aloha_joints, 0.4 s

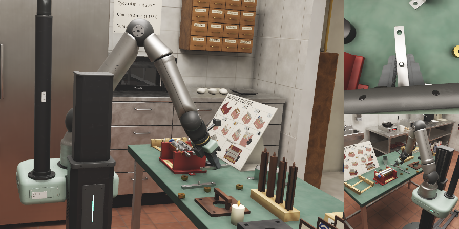R joints 98 25 -19 128 99 28 54, -97 -489 914, 11 -59 -80, -98 -20 1, 16. Torso joints 510. Camera -1562 329 1407, 90 -38 -18, -38 -92 7
[1.712, 0.437, -0.326, 2.228, 1.722, 0.482, 0.940, 0.15, 0.510]

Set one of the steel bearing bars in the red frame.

[1.530, 0.283, -0.466, 2.108, 0.848, 0.545, 1.475, 0.00, 0.510]
